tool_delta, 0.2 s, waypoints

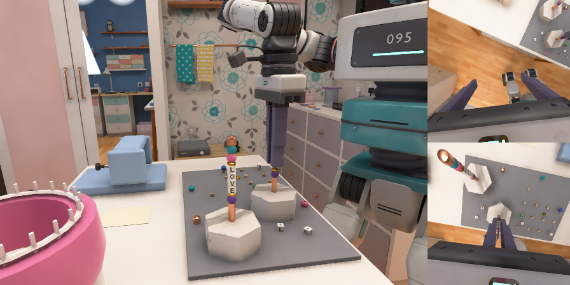R 121 170 511, 0 100 0, -18 0 98, 12. L 402 13 319, 0 100 0, -63 0 78, 128. Base. Camera 1078, -1 25 97, 100 2 0

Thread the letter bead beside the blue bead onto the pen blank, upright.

R500500508499501500497 L499500500 B500500500
